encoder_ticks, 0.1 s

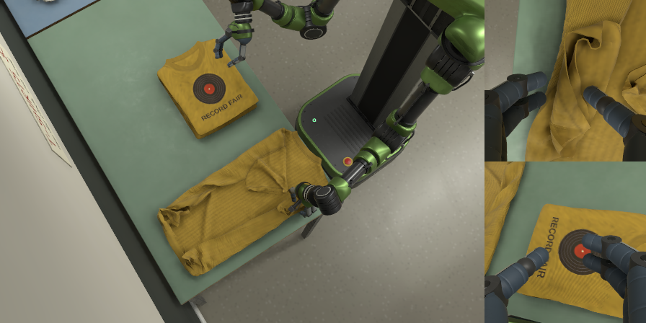R joints 31 9 127 68 -114 72, 535 -307 1051, 70 15 -69, 21 -98 0, 34, tips 0 -26 145, 12 25 146, -12 25 146. L joints 10 17 89 41 -99 90, 595 240 836, 14 1 -99, 8 -100 0, 38, tips 0 28 146, 12 -27 147, -12 -27 147. Torso joints 610. Base. Camera 987 468 2715, -16 -25 -96, -82 58 -1
2406,2152,3490,2825,748,2866,34,0,-26,145,12,25,146,-12,25,146,2165,2238,3059,2516,918,3074,38,0,28,146,12,-27,147,-12,-27,147,610,0,0,2048

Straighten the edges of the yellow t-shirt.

2406,2152,3490,2825,748,2866,34,0,-26,145,12,25,147,-12,25,147,2166,2238,3057,2516,920,3073,36,0,25,146,12,-25,147,-12,-24,147,610,0,0,2048
